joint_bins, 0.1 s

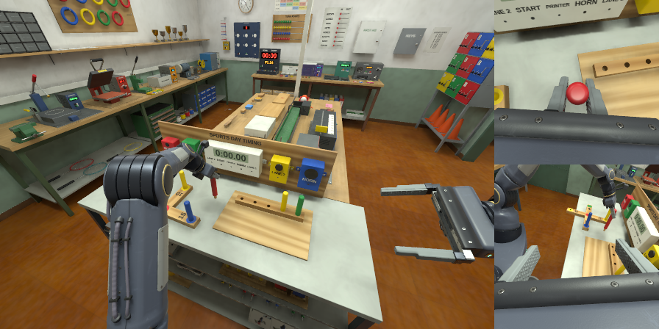R joints -24 -7 -46 98 43 96 58, 344 -228 430, 14 93 -35, 95 -3 30, 110. L joints -11 40 -36 74 40 42 116, 670 279 204, 55 -25 -80, -41 -91 0, 24. Torso joints 564. Base. Camera 59 16 733, 80 15 -59, 18 -98 0

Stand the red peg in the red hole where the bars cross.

128 128 128 128 128 128 128 255 134 124 126 130 129 128 124 0 128 128 128 128
